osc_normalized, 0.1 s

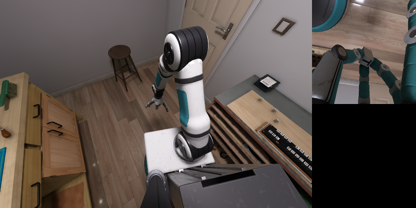R 441 82 764, 0 0 -100, 93 -38 0, 14, tips 0 -14 146, 95 -31 143, 9 14 147, -8 12 146, -89 -29 145. Base. Head -10 60. Camera 8 176 1564, 49 -9 -87, -17 -98 0

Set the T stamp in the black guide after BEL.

[0.000, 0.001, 0.055, 0.000, 0.000, 0.000, 1.00, 0.000, 0.000, 0.000, 0.000, 0.000, 0.000, 0.000, 0.000, 0.000, 0.000, 0.000, 0.000, 0.000, 0.000, 0.000, 0.000, 0.000, 0.000, 0.000, 0.000]
